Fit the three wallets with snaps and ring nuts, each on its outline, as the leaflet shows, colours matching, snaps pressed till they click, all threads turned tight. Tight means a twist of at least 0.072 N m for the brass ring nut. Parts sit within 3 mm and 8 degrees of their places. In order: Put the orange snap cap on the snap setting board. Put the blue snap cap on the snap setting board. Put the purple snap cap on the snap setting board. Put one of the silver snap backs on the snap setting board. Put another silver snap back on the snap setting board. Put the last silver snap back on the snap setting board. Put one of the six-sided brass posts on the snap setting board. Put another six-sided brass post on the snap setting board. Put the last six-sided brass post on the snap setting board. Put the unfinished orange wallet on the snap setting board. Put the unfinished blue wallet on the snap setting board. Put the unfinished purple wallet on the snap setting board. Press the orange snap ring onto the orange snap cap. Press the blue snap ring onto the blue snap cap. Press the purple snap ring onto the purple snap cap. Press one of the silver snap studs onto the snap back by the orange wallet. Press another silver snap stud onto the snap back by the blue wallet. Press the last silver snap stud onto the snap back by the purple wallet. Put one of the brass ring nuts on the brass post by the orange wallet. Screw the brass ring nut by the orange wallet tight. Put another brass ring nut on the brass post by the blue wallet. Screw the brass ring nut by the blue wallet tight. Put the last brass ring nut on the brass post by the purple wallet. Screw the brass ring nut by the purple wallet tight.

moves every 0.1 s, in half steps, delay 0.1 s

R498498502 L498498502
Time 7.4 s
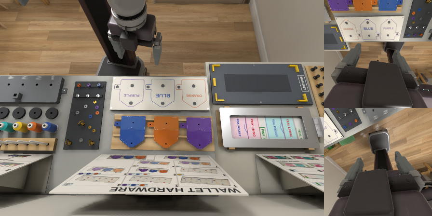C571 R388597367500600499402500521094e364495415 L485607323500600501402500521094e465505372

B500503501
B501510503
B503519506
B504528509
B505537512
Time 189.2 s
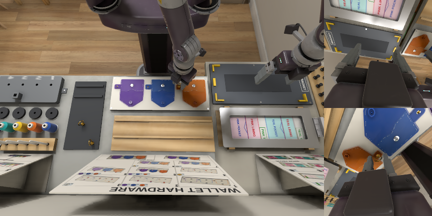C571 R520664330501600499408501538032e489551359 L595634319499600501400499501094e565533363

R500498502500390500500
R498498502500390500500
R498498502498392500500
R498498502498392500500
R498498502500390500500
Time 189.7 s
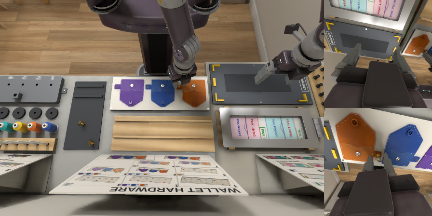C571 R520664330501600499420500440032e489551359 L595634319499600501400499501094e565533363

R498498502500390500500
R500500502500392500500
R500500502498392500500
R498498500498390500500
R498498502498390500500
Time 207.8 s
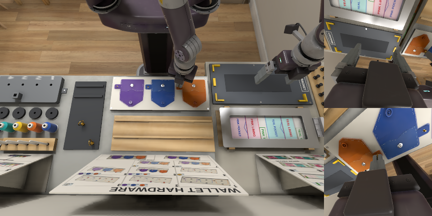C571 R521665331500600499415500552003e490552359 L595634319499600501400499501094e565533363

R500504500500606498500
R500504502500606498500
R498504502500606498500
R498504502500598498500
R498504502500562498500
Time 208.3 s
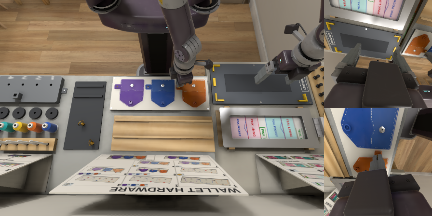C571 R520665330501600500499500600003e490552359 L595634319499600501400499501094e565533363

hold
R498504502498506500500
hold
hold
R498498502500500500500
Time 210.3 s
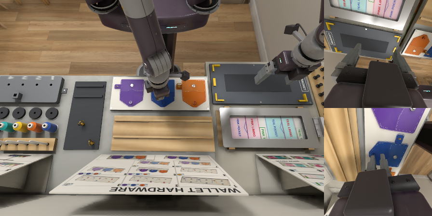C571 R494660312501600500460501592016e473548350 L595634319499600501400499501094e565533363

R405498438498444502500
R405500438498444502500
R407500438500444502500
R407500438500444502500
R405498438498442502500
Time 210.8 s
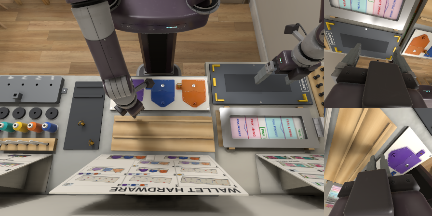C571 R470660295501600500420501560016e459551341 L595634319499600501400499501094e565533363

R405500438498442502500
R405500438498444502500
R407500438500444502500
R407498438500444502500
R411498440498454500500
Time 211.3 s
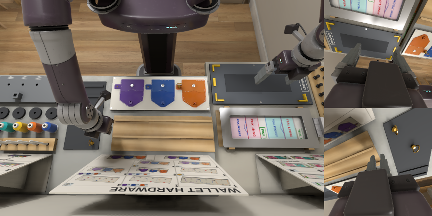C571 R445660278501600500401501511016e445560332 L595634319499600501400499501094e565533363

R420500447498468500500
R443508463498484502500
R471514481498494502500
R490512495
R498504500
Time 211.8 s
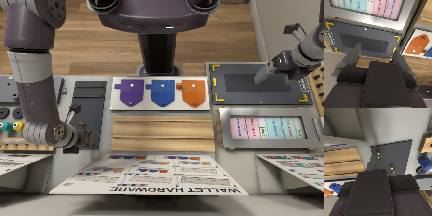C571 R432662269501600500400501496016e438568328 L595634319500600501400500501094e565533363

hold
hold
hold
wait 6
R497498506500506502495
R497498510500510502500
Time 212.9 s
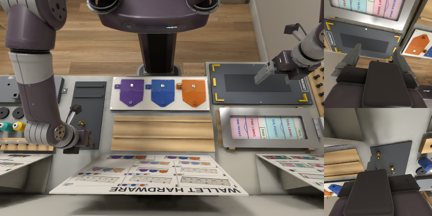C571 R432662269500600499400500497016e438567328 L595634319499600501400499501094e565533363

R499502510
R499508506
R500514502
R500520502
R500520502
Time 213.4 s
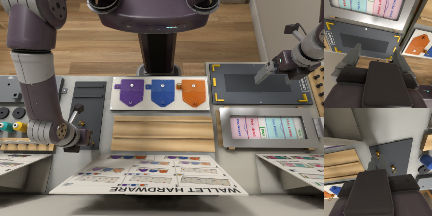C571 R432665270500600499400500501011e438569328 L595634319499600501400499501094e565533363

R500514502
R500506502
R500502502
hold
R498498502500500500489
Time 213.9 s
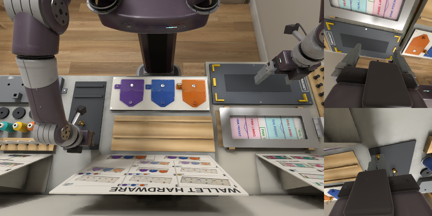C571 R432668270499600499400499501011e438570327 L595634319499600501400499501094e565533363

R498498502
hold
hold
hold
hold
R500486502
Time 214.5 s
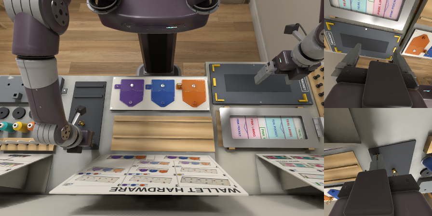C571 R432668270499600499400499501003e438570327 L595634319499600501400499501094e565533363

R502472504500498500500
R513456517500484500500
R527448534500466500500
R542456552502442500500
R555472565502420500500
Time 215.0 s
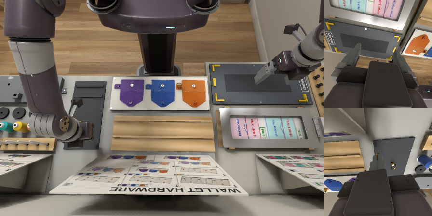C571 R438658276499600499403499476003e441559333 L595634319500600501400500501094e565533363

R560484569502410498500
R560492571502408498500
R560496571502408500500
R562498572502408500500
R562498572502406498500
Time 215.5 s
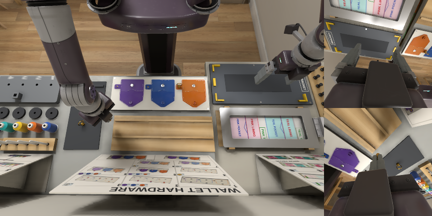C571 R454656295499600499454498411003e451548343 L595634319499600501400499501094e565533363

R562500574502408498500
R562500574502408498500
R562498572500406498500
R560498571500408498500
R560500571502408500500
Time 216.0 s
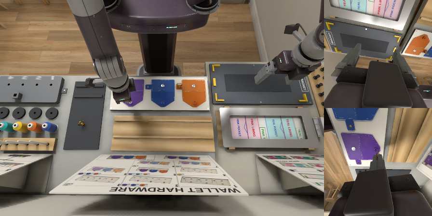C571 R471656314500600499537499407003e460541353 L595634319499600501400499501094e565533363

R562500572502408500500
R560504569502410498500
R549516558502430498500
R536526545502452498500
R520528526500476498500
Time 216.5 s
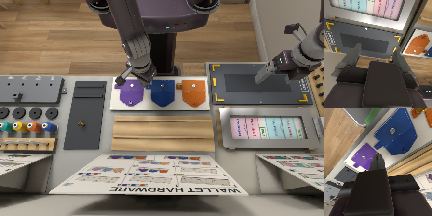C571 R486659330499600499588500452003e469541359 L595634319499600501400499501094e565533363

R505524510
R498514504
hold
hold
hold
hold
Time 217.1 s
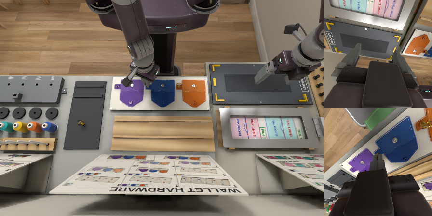C571 R486663331500600499589500455003e471543358 L595634319499600501400499501094e565533363

hold
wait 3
R500502502
R500504502500500498500
R498504502
R498504500
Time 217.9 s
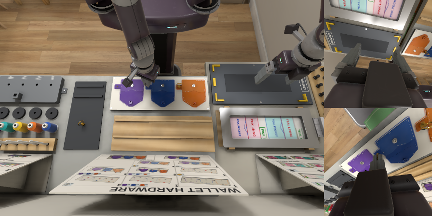C571 R487663331501600499589499455003e471543357 L595634319499600501400499501094e565533363

R498504502
R498504502
R498504502
hold
R498500502
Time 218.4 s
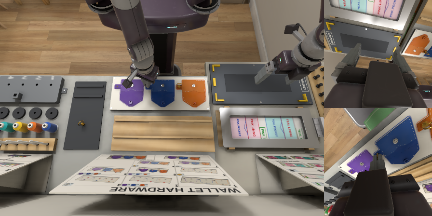C571 R486665331501600499589499455003e471544356 L595634319499600501400499501094e565533363

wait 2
R500500502500542500500
R500500502500586500500
R498500502500602500500
R498500502500604500500
R498500502500604500500
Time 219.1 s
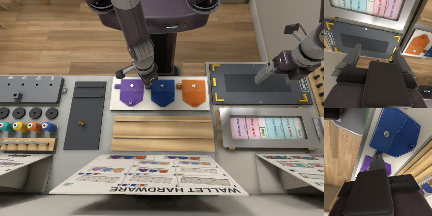C571 R486665331500600499531499405003e471544356 L595634319499600501400499501094e565533363

R498500502500602500500
R498500502500602500500
R498500502500602500500
R498500502500604500500
R498500502500604500500
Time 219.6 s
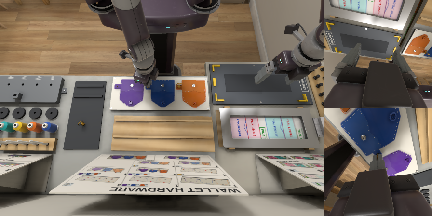C571 R486665331500600499447500415003e471544356 L595634319499600501400499501094e565533363

R498500502500604498500
R498500502500602498500
R498500502500602500500
R498500502500602500500
R500500502500602500500
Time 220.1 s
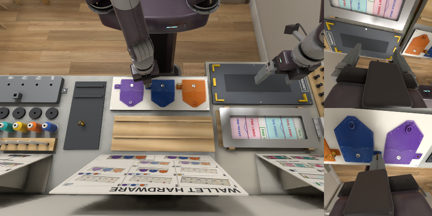C571 R486665331501600500400501495003e471544356 L595634319499600501400499501094e565533363

R500500502500604500500
R498500502500604500500
R498500502500604498500
R498500502498604500500
R500500502498604500500
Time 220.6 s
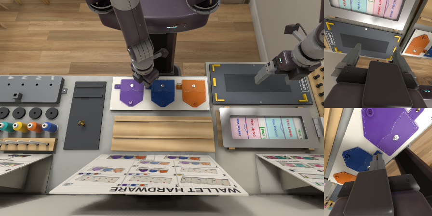C571 R486665331501600500440501580003e471544356 L595634319499600501400499501094e565533363

R500500502500602500500
R498500502500602498500
R498502502500602500500
R500500502500604500500
R500500502500604500500
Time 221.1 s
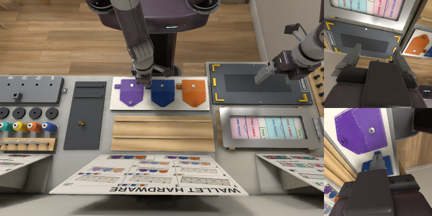C571 R486665331501600500532500595003e471544356 L595634319499600501400499501094e565533363

R500500502500596500500
R500500502498560500500
R500500502498522500500
hold
hold
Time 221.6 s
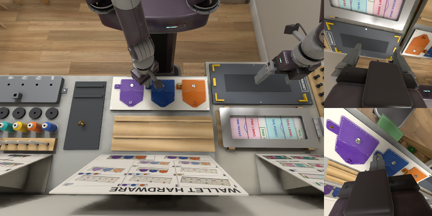C571 R486665331500600499571500570003e472544356 L595634319499600501400499501094e565533363

R498500502500498498529
hold
hold
R500500502500500500500
R498500502500492500500
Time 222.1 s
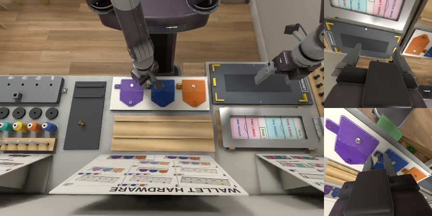C571 R487665331501600499571500570032e471545356 L595634319499600501400499501094e565533363

R498498502500454500500
R498496502500414500500
R500496502500394500500
R498498502500390498500
R498498502500390498500
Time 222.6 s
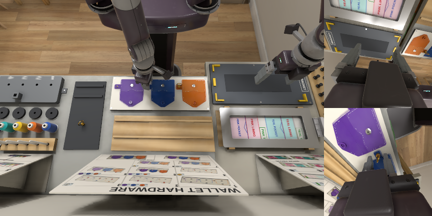C571 R487665331501600500505500600032e471544356 L595634319499600501400499501094e565533363

R498498502498390500500
R498498502498392500500
R498498502500392500500
R498498502500392500500
R498500502500390500500
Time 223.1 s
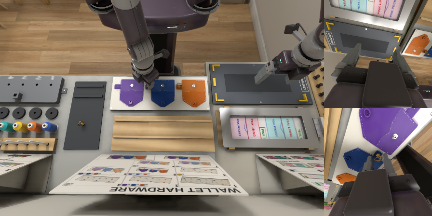C571 R486665331501600499412501547032e471544356 L595634319499600501400499501094e565533363

R498500502500390500500
R498498502500390500500
R498498502500390500500
R498498502500392500500
R498500502500392500500
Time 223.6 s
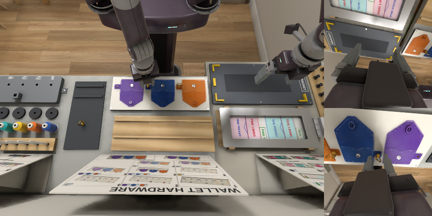C571 R486665331501600499409500458032e471544356 L595634319499600501400499501094e565533363

R498498502500390500500
R498498502500390500500
R500498502500390500500
R498500502500390500500
R498500500498392500500
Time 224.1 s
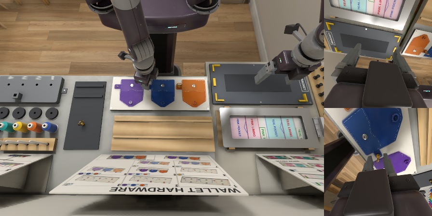C571 R486665331500600500490500400032e471544356 L595634319499600501400499501094e565533363

R498498500498392498500
R498498502500390500500
R498498502500390500500
R500498502500390500500
R500498502498392500500
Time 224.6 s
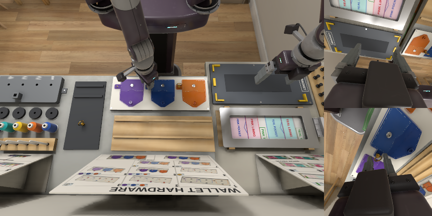C571 R486665330500600500580500440032e471544356 L595634319499600501400499501094e565533363

R498500502498390500500
R498500502500390500500
R498498502500398498500
R498498502500436498500
R498498502
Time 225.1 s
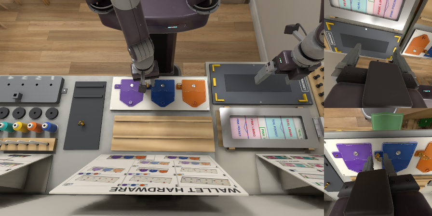C571 R486665330501600499597499524032e471544356 L595634319499600501400499501094e565533363

hold
R500498502500500500468
hold
hold
hold
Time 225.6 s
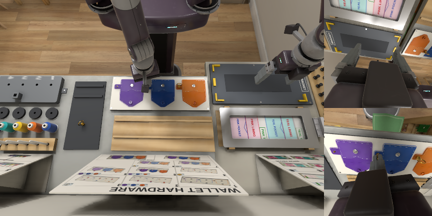C571 R487665330501600500597499526003e471544356 L595634319499600501400499501094e565533363

hold
hold
R498500502500546500500
R498500502500592500500
R498502502500610500500
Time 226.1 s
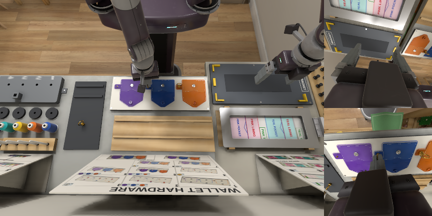C571 R486665330501600500600499492003e471544356 L595634319499600501400499501094e565533363

R498502502500610500500
R498502502500610500500
R498502502500610500500
R498502502500608500500
R498502502500610500500
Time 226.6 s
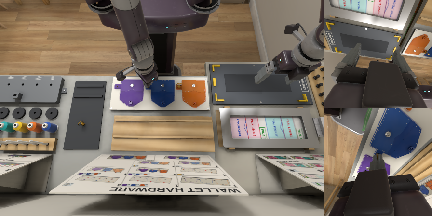C571 R486665331501600499536499407003e471544356 L595634319499600501400499501094e565533363

R498502502500610500500
R498502502500610500500
R498502502500610500500
R500502502500610500500
R500502502500608500500
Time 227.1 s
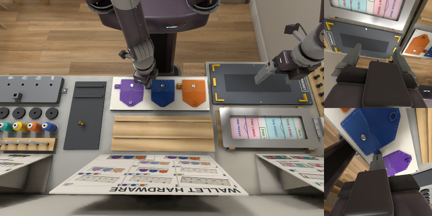C571 R486665331500600500446500416003e471544356 L595634319499600501400499501094e565533363

R500502502500608500500
R498502502500610498500
R498502502500610498500
R500502502500610500500
R500502502500610500500
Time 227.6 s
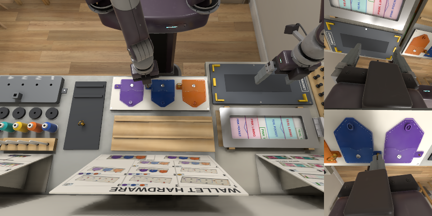C571 R486665331500600500400500502003e471544356 L595634319499600501400499501094e565533363

R500502502500610500500
R498502502500610500500
R498502502500610500500
R500502502498610500500
R500502502498610500500
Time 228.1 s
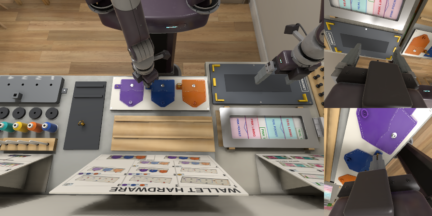C571 R487665331500600499460501592003e472544356 L595634319499600501400499501094e565533363

R500502502500610498500
R498502502500608498500
R498502502500610500500
R500502502500610500500
R500502502500602500500
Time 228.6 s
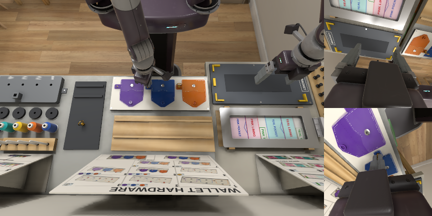C571 R487665331501600500549500587003e472544355 L595634319499600501400499501094e565533363

R500502502500564500500
hold
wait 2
R498498502500500500500
hold
hold
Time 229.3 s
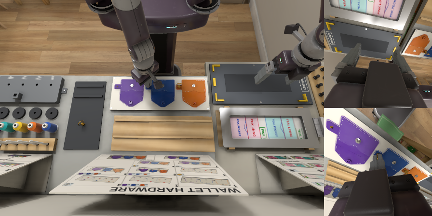C571 R487665330500600500572500570003e472544355 L595634319499600501400499501094e565533363

hold
R500500502500500500529
hold
hold
R498498502
R498498502498482498500
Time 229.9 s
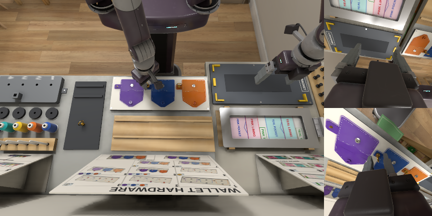C571 R487665330500600500572500570032e472544355 L595634319499600501400499501094e565533363

R498500502498440498500
R498500502500406498500
R498498502500392500500
R498498502500390500500
R500498504500390500500
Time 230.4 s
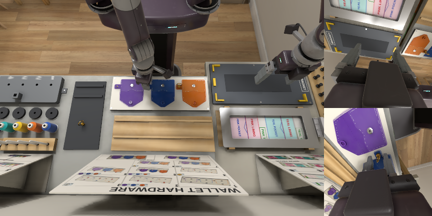C571 R487665331500600500489500599032e472544356 L595634319499600501400499501094e565533363

R498498504500390498500
R498498502500390498500
R498500502500390500500
R498500502500390500500
R498498502500392500500
